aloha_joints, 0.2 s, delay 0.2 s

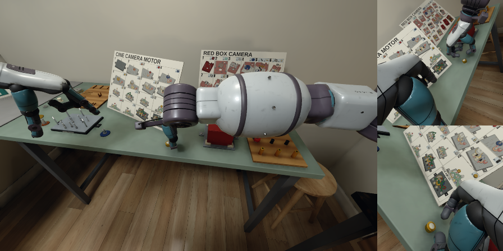R joints 126 24 -93 121 51 -79 79, 640 137 34, 4 1 -100, 93 37 4, 16, tips 24 32 133, 26 84 135, 9 54 93. L joints 109 99 -56 128 109 -62 -11, 530 401 180, 4 -2 -100, -76 65 -4, 85, tips 21 14 152, 21 -130 153, 8 -54 93. Torso joints 282. Base. Head 9 39. Camera 262 13 422, 77 12 -63, 15 -99 0
[1.895, 1.732, -0.977, 2.233, 1.910, -1.089, -0.192, 0.72, 0.021, 0.014, 0.152, 0.021, -0.130, 0.153, 0.008, -0.054, 0.093, 2.206, 0.413, -1.615, 2.106, 0.883, -1.381, 1.387, 0.14, 0.024, 0.032, 0.133, 0.026, 0.084, 0.135, 0.009, 0.054, 0.093, 0.282, 0.000, 0.000, 0.000, 0.149, 0.681]

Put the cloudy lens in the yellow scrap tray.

[1.895, 1.732, -0.976, 2.234, 1.909, -1.090, -0.190, 0.72, 0.021, 0.015, 0.152, 0.021, -0.130, 0.153, 0.008, -0.055, 0.092, 2.179, 0.385, -1.628, 2.079, 0.848, -1.375, 1.395, 0.14, 0.024, 0.032, 0.133, 0.026, 0.084, 0.135, 0.009, 0.054, 0.093, 0.282, 0.000, 0.000, 0.000, 0.148, 0.681]
